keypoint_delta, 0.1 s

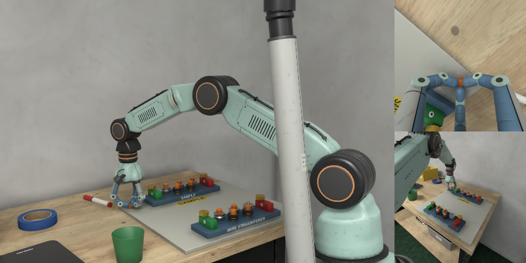R -222 490 1308, 1 100 0, -74 0 67, 10, tips 0 -13 132, 12 7 132, -11 6 132. Base. Camera 509, 0 19 98, 100 2 0

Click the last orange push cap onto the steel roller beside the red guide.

R500501500492499507508499493t500504498i495497497m504498497 B500500500
